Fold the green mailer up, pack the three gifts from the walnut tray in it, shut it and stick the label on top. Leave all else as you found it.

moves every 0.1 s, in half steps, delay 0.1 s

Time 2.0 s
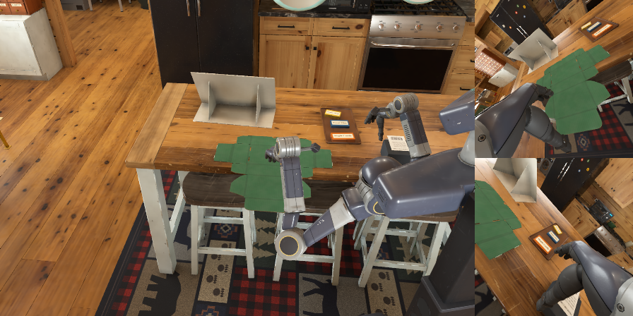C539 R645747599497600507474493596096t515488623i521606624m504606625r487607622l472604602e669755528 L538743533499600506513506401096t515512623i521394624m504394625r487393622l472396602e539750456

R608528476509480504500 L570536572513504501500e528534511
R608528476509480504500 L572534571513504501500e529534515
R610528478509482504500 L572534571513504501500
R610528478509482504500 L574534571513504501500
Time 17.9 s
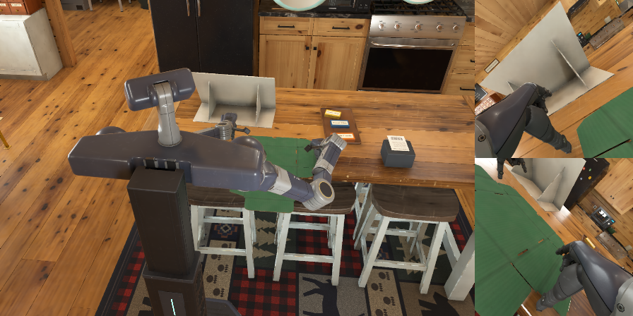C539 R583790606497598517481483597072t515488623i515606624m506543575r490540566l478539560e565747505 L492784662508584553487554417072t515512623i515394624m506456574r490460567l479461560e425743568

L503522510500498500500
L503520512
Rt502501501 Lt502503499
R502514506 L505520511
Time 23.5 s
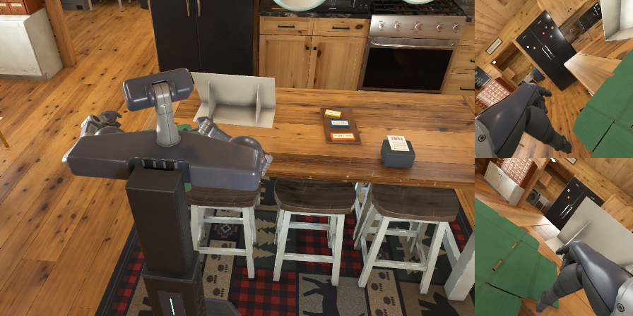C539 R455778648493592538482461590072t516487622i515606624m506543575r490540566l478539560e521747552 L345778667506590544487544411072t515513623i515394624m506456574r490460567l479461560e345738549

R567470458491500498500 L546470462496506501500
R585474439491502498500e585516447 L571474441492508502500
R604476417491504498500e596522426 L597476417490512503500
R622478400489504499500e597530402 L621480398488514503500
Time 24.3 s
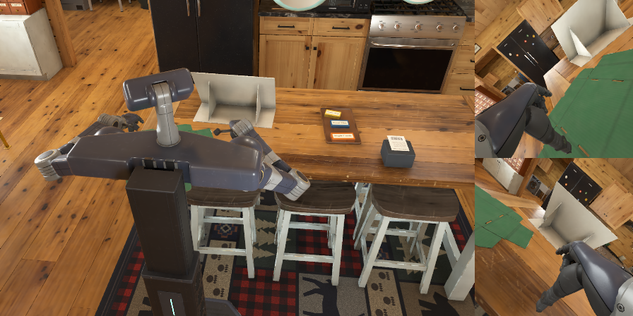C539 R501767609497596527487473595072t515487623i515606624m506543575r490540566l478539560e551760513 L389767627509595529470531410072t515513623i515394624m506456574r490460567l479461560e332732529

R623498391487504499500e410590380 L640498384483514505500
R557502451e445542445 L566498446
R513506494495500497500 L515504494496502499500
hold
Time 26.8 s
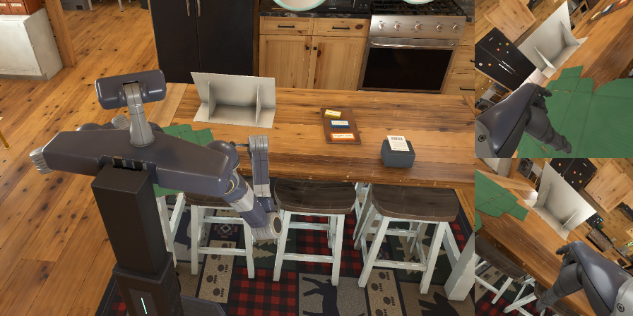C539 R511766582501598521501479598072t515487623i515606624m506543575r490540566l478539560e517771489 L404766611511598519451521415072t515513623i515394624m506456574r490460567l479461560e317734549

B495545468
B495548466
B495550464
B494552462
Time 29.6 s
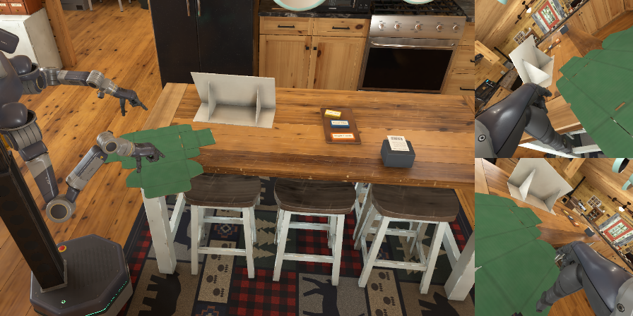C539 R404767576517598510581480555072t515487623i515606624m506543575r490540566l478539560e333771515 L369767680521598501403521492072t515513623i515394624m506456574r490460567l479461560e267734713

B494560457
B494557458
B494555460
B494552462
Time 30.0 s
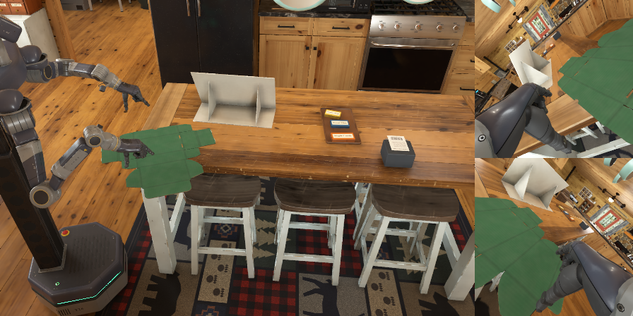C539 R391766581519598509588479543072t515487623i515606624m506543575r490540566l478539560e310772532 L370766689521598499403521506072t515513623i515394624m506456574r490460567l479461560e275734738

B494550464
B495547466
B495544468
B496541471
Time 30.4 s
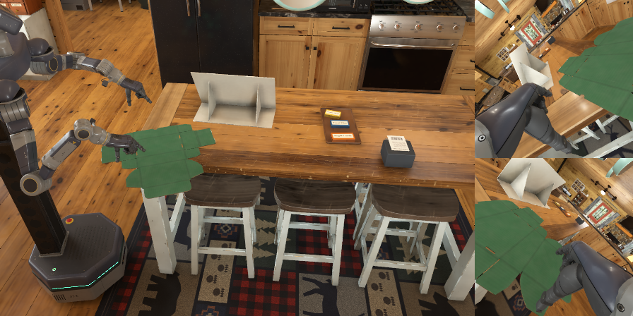C539 R380766590519598506593480532072t515487623i515606624m506543575r490540566l478539560e291772553 L372767700521598496404521518072t515513623i515394624m506456574r490460567l479461560e284734761

B497537473
B497534475
B496531477
B496528480
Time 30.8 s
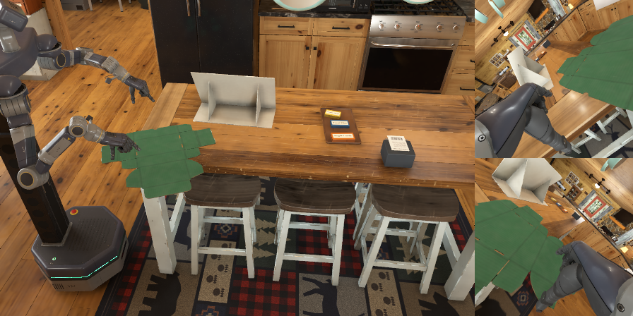C539 R374767594520598505595480524072t515487623i515606624m506543575r490540566l478539560e283772566 L375767705520598495406521526072t515513623i515394624m506456574r490460567l479461560e288734774

B496524483
B496520485
B497516488
B498513491
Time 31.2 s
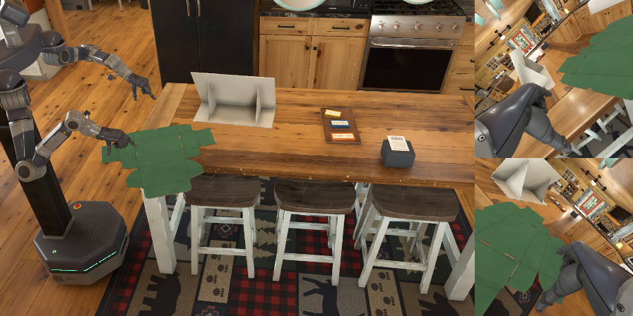C539 R369767599520598503596480519072t515487623i515606624m506543575r490540566l478539560e277772574 L376767710520598493407521530072t515513623i515394624m506456574r490460567l479461560e292734782

B499509494
B499505496
hold
hold
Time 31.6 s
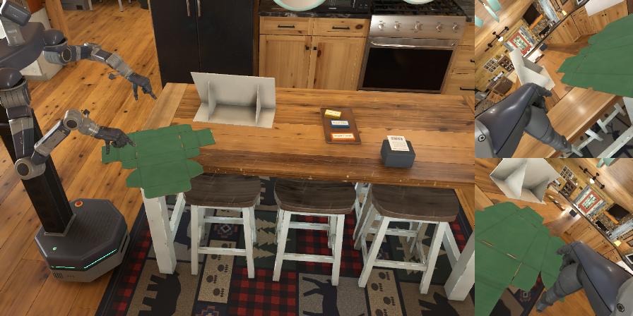C539 R368767601520598503596480518072t515487623i515606624m506543575r490540566l478539560e276772576 L376767711520598493408521532072t515513623i515394624m506456574r490460567l479461560e293734784

hold
hold
hold
hold
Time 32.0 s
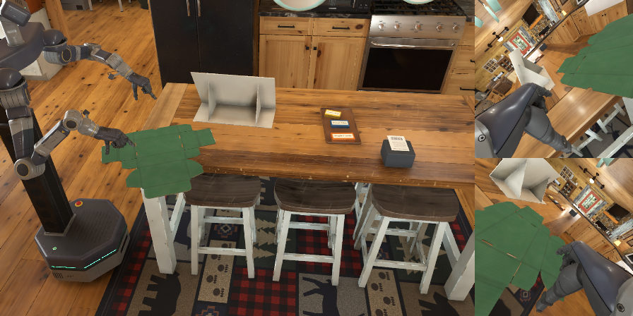C539 R368767600520598503596480518072t515487623i515606624m506543575r490540566l478539560e276772576 L376767710520598493408521532072t515513623i515394624m506456574r490460567l479461560e293734784

B502501498
B511505493
B521509486
B524510484
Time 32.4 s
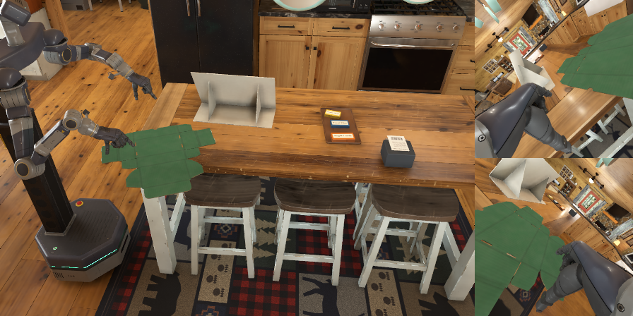C539 R369766599521598503596479516072t515487622i515606624m506543575r490540566l478539560e279772577 L379766709520598493408522533072t515513623i515394624m506456574r490460567l479461560e300734784

B516507489
hold
hold
hold
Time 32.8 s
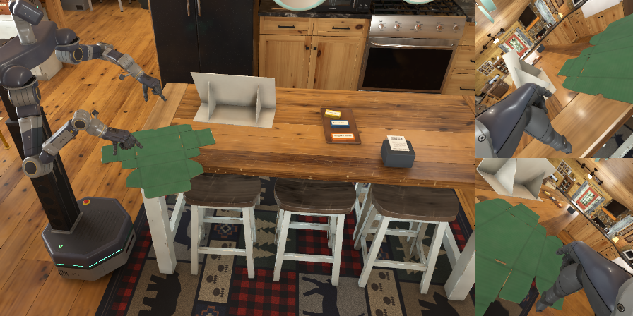C539 R376768599519598502597481514072t515487623i515606624m506543575r490540566l478539560e281772578 L389768709519598492409520536072t515513623i515394624m506456574r490460567l479461560e306734785

hold
hold
hold
hold
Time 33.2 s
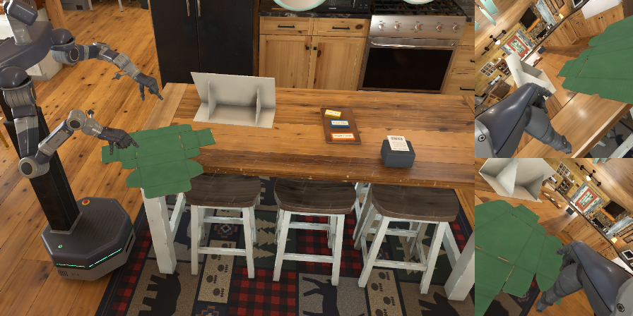C539 R374767599520598502597480514072t515487623i515606624m506543575r490540566l478539560e281772578 L387767708520598492409521536072t515513623i515394624m506456574r490460567l479461560e307734785

hold
hold
hold
R497500513501498502500 L571500464496502493500
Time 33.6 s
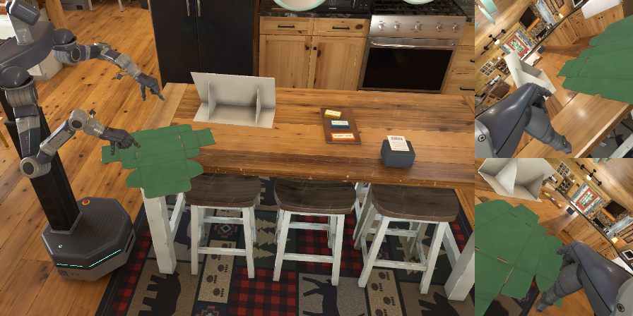C539 R374767599520598502597480514072t515487623i515606624m506543575r490540566l478539560e281772578 L387767708520598492409521536072t515513623i515394624m506456574r490460567l479461560e307734785

R497504526499494504500 L642502427494506485500e620516440
R500508529499494504500 L663504415493508481500e627508425
R497508526499494504500 L650502421493506481500e607502422
R490506525499494502500 L632500428493504481500e589500423
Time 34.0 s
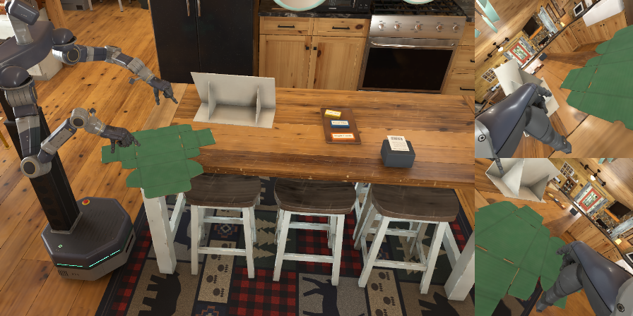C539 R373768603518598503597482517072t515487623i515606624m506543575r490540566l478539560e282772578 L411768696527596488412530538072t515513623i515394624m506456574r490460567l479461560e326735775

R490506524501494502500 L619498436493504481500e576496423
R491512521501496502500 L607498445493504483500e565492426
R496516516501496502500 L595502453494502487500
R497516513501496502500 L579504462495502489500
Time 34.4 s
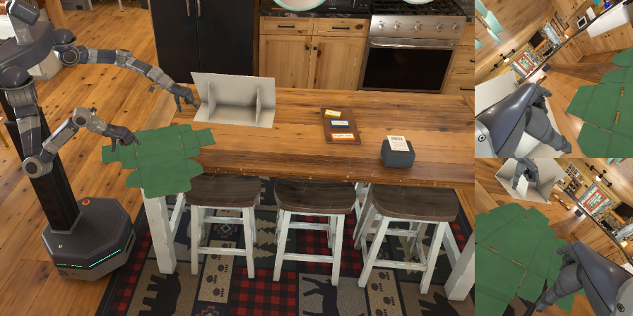C539 R372770609515599503596484521072t515487623i515606624m506543575r490540566l478539560e283773580 L441768681537591482418542540072t515513623i515394624m506456574r490460567l479461560e346733755

R497516511 L564504470495502491500
R496518507 L544504479498502492500
R495520505499500502500 L526506489498500494500
R495524504 L512514497
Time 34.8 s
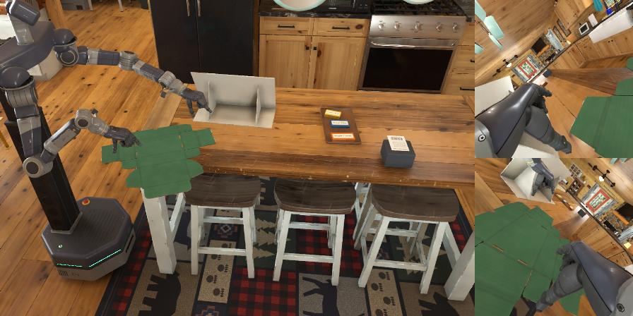C539 R372775611514599503596485522072t515487623i515606624m506543575r490540566l478539560e281774583 L453770674541589479421546540072t515513623i515394624m506456574r490460567l479461560e352731746

R496530501500498500500 L502526501
R498538499 L499538502499500498500
R497540497 L499542502
R498526499 L499526502
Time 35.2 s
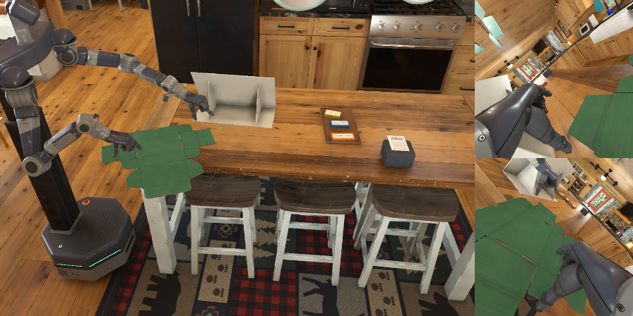C539 R372782611514599503596486523072t515487623i515606624m506543575r490540566l478539560e276778590 L455776675542588479421548539072t515513623i515394624m506456574r490460567l479461560e351735744

L496508501
Le504492499
hold
hold
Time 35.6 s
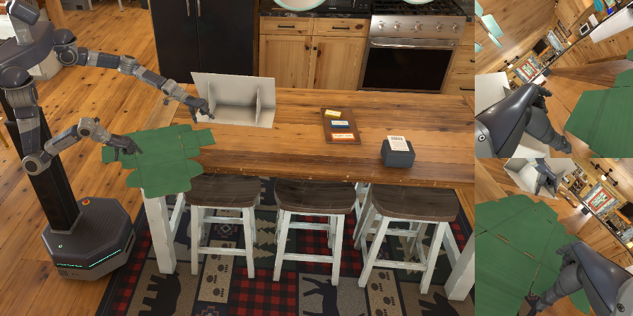C539 R372784611514599503596486523072t515487623i515606624m506543575r490540566l478539560e275778591 L455779675543588479421548539072t515513623i515394624m506456574r490460567l479461560e351735744

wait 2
R496498499 L496496501
R492496500 L494494502
Re499500496
L494498502
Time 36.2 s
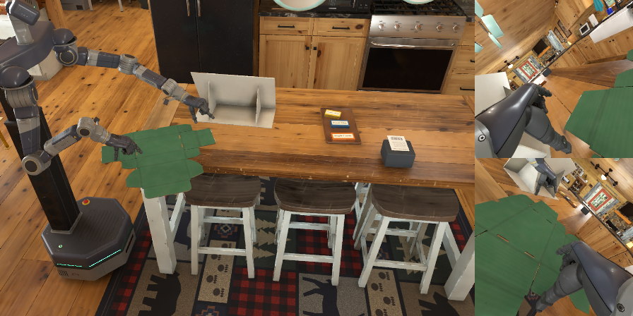C539 R371784611514599503596486523072t515487623i515606624m506543575r490540566l478539560e274778592 L454778675543588479421548539072t515513623i515394624m506456574r490460567l479461560e351735744

hold
hold
R500518500 L497516497
R502536501 L496532493
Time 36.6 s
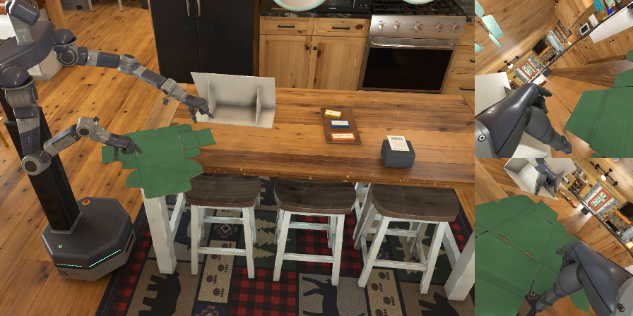C539 R371784611514599503596486523072t515487623i515606624m506543575r490540566l478539560e274778591 L454778675543588479421548539072t515513623i515394624m506456574r490460567l479461560e351735744

R502544501500502500500 L495538491
R502540501 L495534491
R500524500 L496520495501500502500
L496514499
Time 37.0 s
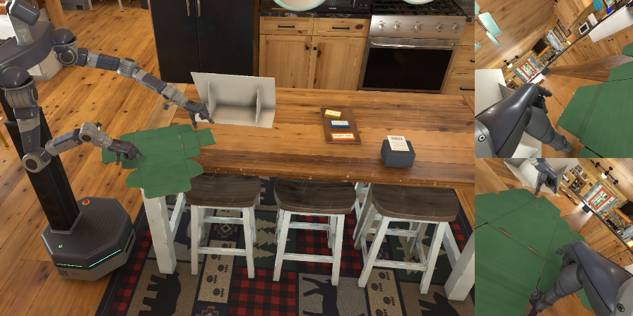C539 R372793611513599503597486522072t515487623i515606624m506543575r490540566l478539560e271780601 L454785673543588478421548539072t514513623i515394624m506456574r490460567l479461560e351738741

Lt502500500
hold
hold
Lt503501500
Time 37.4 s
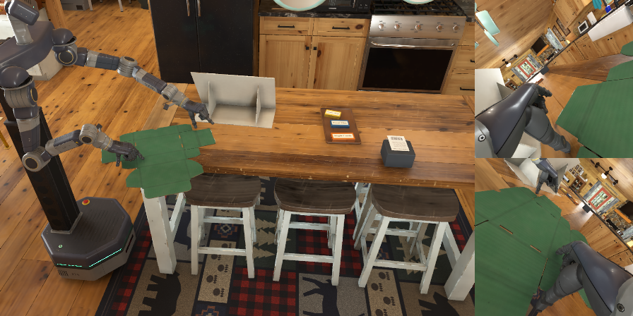C539 R372793611514599503596486522072t515487623i515606624m506543575r490540566l478539560e271780601 L454785673541589479421546540071t514512623i515394624m506456574r490460567l479461560e351737741

R502500508 L498510494
R509500516 L498508486
R511500518 L493506481t504501500
R506498513 L487506485t507500500
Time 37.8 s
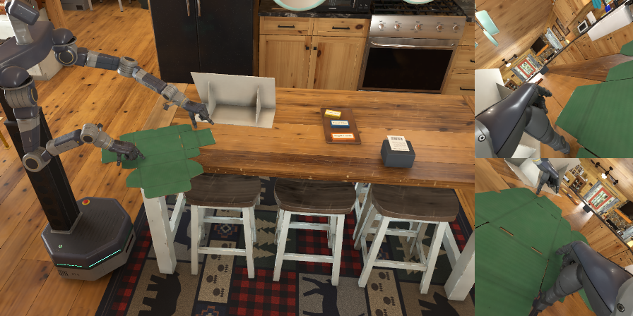C539 R373793613513599503596486522072t515487623i515606624m506543575r490540566l478539560e273780598 L454786672541589480421546540072t511513623i515394624m506456574r490460567l479461560e351738740

R496498501t500501501e499500496 L479506493501500502500
R485498492e488502516 L466510503502500508500t507501500
R477500486e484506533 L453510511505500511500t507503499
R474500482e486506546 L443512518506500515500t506505498
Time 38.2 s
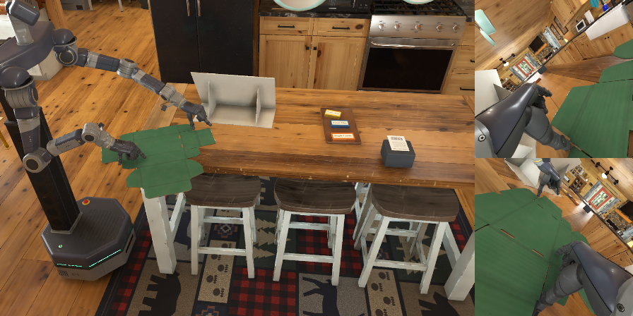C539 R372793612514599503596486522072t515488623i515606624m506543575r490540566l478539560e270780602 L448786671537591481419542541067t516508624i515394624m506456574r490460567l479461560e349740743

R477498477 L435514520507500517500t505507498
R480498474 L429516522510498520500t502507497
R484500473 L422518526512498522500t501507497
R492500471 L418520527511500524500t501505498e480496539
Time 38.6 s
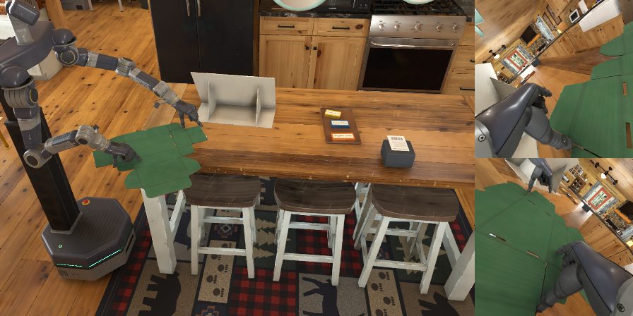C539 R368793607514599503596486522073t514487622i515606624m506543575r490540566l478539560e269781611 L435788676525596488414528543069t518510623i515394624m506456574r490460567l479461560e344741751

R498500469 L411518529510500520500t498503499e472498543
R506502469 L401514532506500515500t503501499e458512549
R517502472t502502501 L399510532t499500499e444524551
R533500476t502502501 L406506534501500504500t499500499e437526549
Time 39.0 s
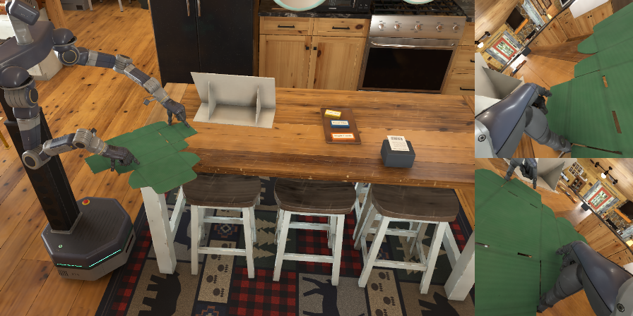C539 R368793601513599503596486523073t514487623i515606624m506543575r490540566l478539560e269780604 L418791682514599493412516545071t515511622i515394624m506456574r490460567l479461560e339742759

R548498487t502502501 L414506534t503501500e436522545
R559498496 L421504537t505501500e433518542
R564498505 L423506536t503501500e432516538
R564500513 L422506532e431516534
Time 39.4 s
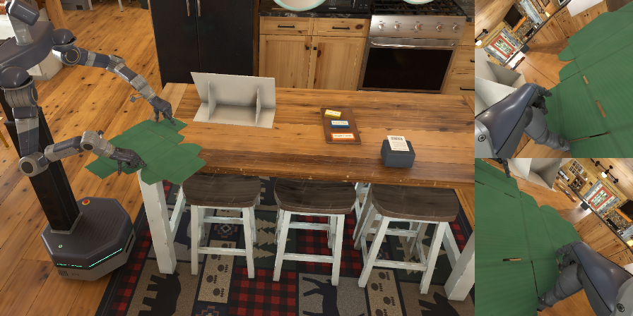C539 R380793598513599503596487523072t515488623i515606624m506543575r490540566l478539560e279774582 L398791690513599494412514545070t516510622i515394624m506456574r490460567l479461560e321747771

R561498518 L425510527t503501500e433514527
R560498521 L433516521t502501500e437514520
R558500523 L442518516t502501500e444512516
R559500525 L453508511t502500500e454508513
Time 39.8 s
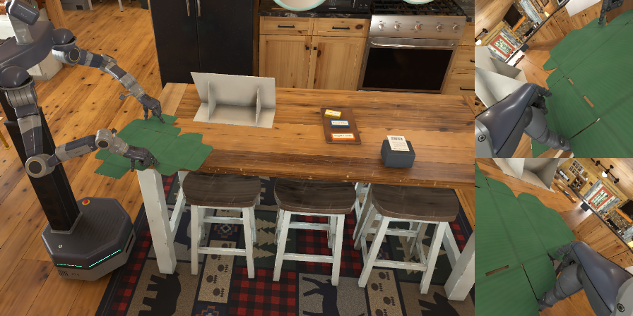C539 R394793602513599503596487523071t515488623i515606624m506543575r490540566l478539560e292769576 L384793695512599494412513545070t516511622i515394624m506456574r490460567l479461560e308749776

R553500525 L463500508t501500500
R546500525 L471498506
R532500518 L478500504t498499500
Rt502500500 L488500501t503499500
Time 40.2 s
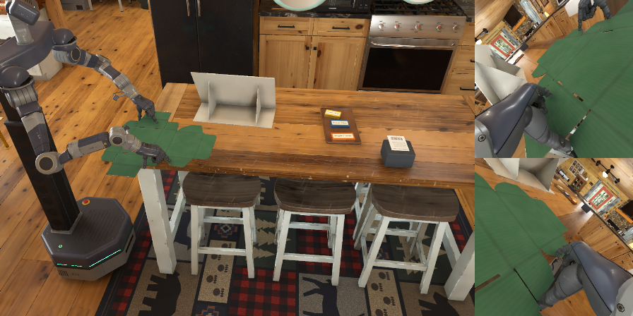C539 R406793608513599503596487523071t515489623i515606624m506543575r490540566l478539560e303764576 L377793697512599494412514545071t516511622i515394624m506456574r490460567l479461560e302750777

hold
R498500499 Lt503498501
Lt498498501
Rt501499500 Lt503498501
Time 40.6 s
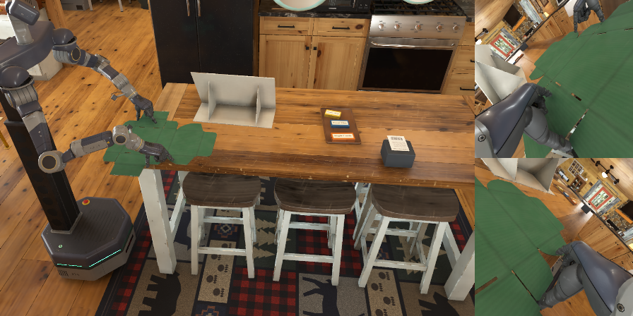C539 R407793608513599503596486523071t515489623i515606624m506543575r490540566l478539560e303764576 L376793697512599494412514545070t515511622i515394624m506456574r490460567l479461560e302750777

Lt503498501
Rt501499500 Lt503498501
L500500500t500498501
L500502500t503498500
Lt502497500
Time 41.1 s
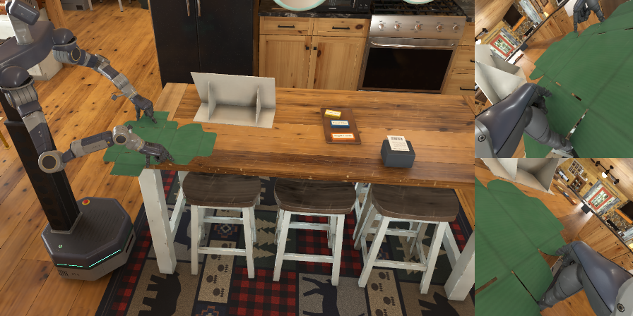C539 R407793608513599503596486523072t515488623i515606624m506543575r490540566l478539560e303764576 L376793697512599494412514545070t516511623i515394624m506456574r490460567l479461560e302749777

Rt501499500
Lt500497501
R498496499t501503501i500496501 L499496502t500494503i500504501
R506488490t500512501i499489501 L493486512t499496503i500511502
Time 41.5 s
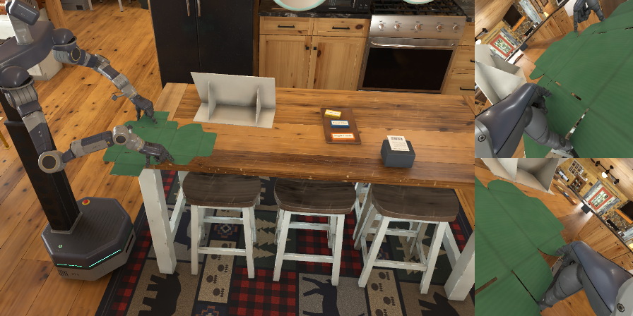C539 R407793608513599503596486523071t515488623i515604624m506543575r490540566l478539560e303764576 L376793697512599494412514545069t516510623i515395624m506456574r490460567l479461560e302749778

R514474482t500513501i500489501 L487474522i500511501
R515454479t500511500 L484458525t499501500i500513495
R508442483500498500500t500504500i500495500 L484444517i500511491
R489452505498490501500t500504501i500493501m500500499r500500499 L479456498499504498500i500514483
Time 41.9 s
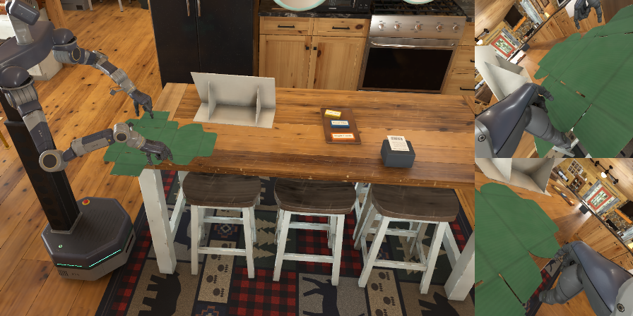C539 R410785604513599503596486523051t515502624i515593625m506543575r490540566l478539560e307760573 L374785702512599494412514545057t516507624i516413621m506456574r490460567l479461560e299744782

R466468528497480503500t500501500i500498500 L471474477499510498500i501511487
R438478553496462507500e494492485 L460486459497518497500i501510492
R418482572495448512500e495490483 L451490443496524495500t500491502i500502501r500500499
R408486586493440512500m500500501e501492489 L446492434494526493500t501469501i502511495m500500497r500500497l500499498
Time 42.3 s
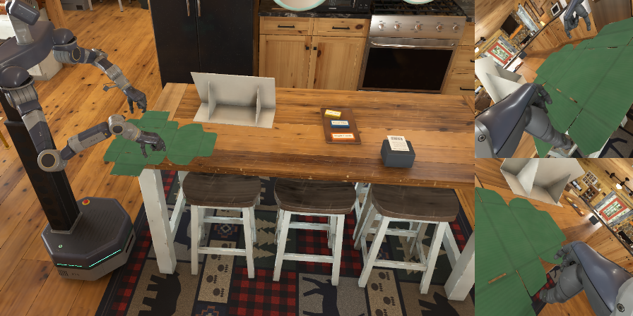C539 R398779615508600503588492548049t515503624i515591625m506543574r490540566l478539560e306758570 L366781694514598490418517555050t515507625i516426609m506456574r490459566l479461560e299744782

R409488590493434510500e512490497 L446492432493530491500t500494500i501504499m501500500r500500499l501500500
R426492585494436510500e523486500 L448494440493530491500t500498497m500500501r500500501
R446496575498442507500 L449498450492528492500t499504492l500500501
R467502561499450504500 L453508459490526493500t500492486
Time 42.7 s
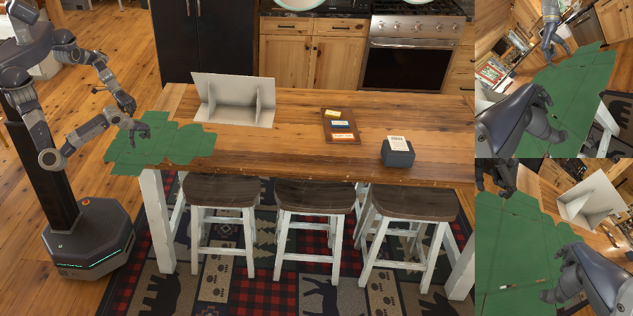C539 R382777632501600500557499582049t516503624i515591625m506543575r490540566l478539560e309756570 L355780680517597482433525570036t516494623i517430607m506456574r490460566l479461560e300745781

R485512550501456502500 L458516470490524493500t501487483
R499522542501460502500 L460528476490522493500t501489487
R508530537500462500500 L463542479487522491500t501491494
R518538534500462500500 L464552481485524492500t500495499i501507498m500500499r500500499l500500499
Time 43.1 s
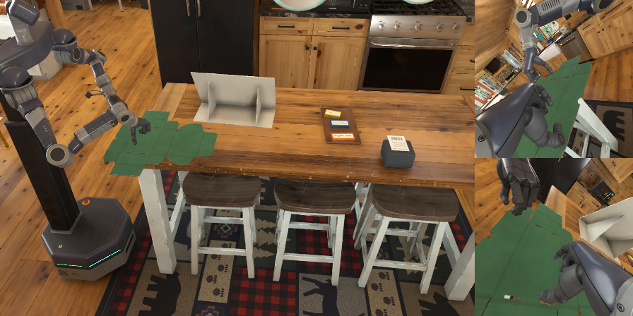C539 R381781641500600500532500595049t515503624i515591625m506543575r490540566l478539560e315754573 L347784674519594472446534577023t517481607i517430607m506456574r490459566l478461560e297744782

R523542529502466499500 L468552488485522492500t500488498i502515494m500500497r500500497l500500497
R517526516502480499500 L480534495t500499500i499498501m500501500r499500500l501500500
L491512498498504499500i499493502m500500501r500500501
R498498499 Ll500500502
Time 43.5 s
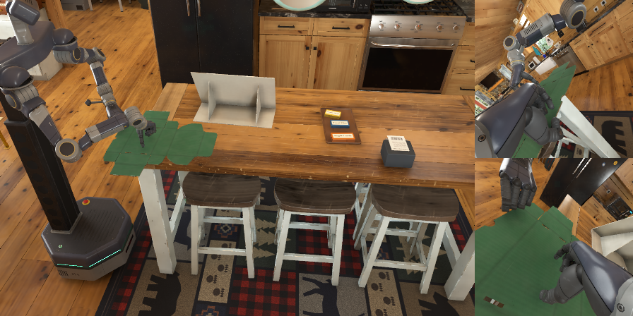C539 R385788646500600500513500599049t515503624i515591625m506543575r490540566l478539560e322753578 L343793672520591463457542580012t517473606i518436606m506457573r490460565l479461558e295742783

hold
L498498499
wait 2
L498498499
hold
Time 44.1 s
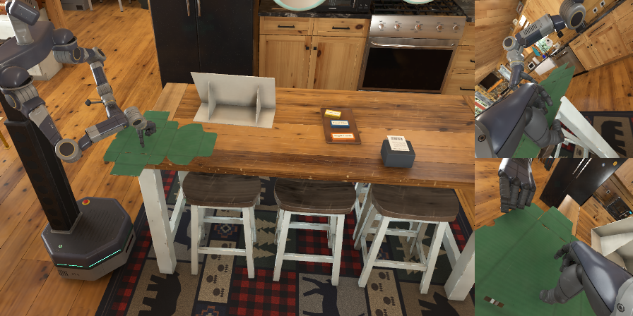C539 R384788646500600500513500599049t515503624i515591625m506543575r490540566l478539560e322753578 L342793671520591463458542580019t517477607i517430607m506456574r490459566l478461560e295742783

hold
hold
R499510498 L499510498
R499520498 L501518498
R500524500 L505518496
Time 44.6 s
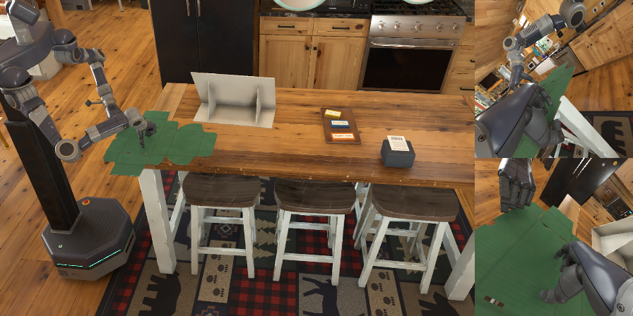C539 R385789646500600500513500599049t515503624i515591625m506543575r490540566l478539560e322753578 L342794671520591463458542580019t517477607i517430607m506456574r490459566l478461560e295743783

R499522498498498501500 L508514498
R499526498e501500502 L512510497
R499534496t499501500 L517506495
R499536496 L520504497
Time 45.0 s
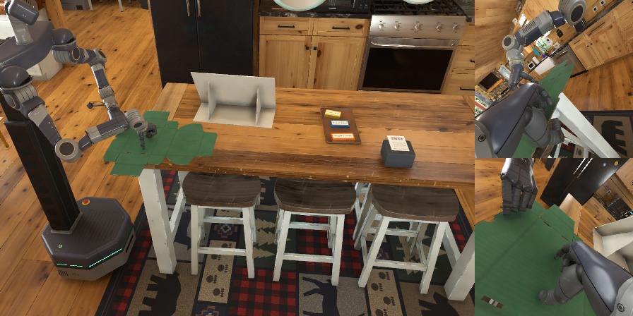C539 R385791646501600500513500599051t516501624i515590625m506543575r490540566l478539560e322753579 L345797671520591463458542580019t517477607i517430607m506456574r490459566l478461560e299744782

Rt498502501i500500501 L520502498
L514488498498500499500
Rt498503501 L508474500495500497500
L510460499488500495500t500499499
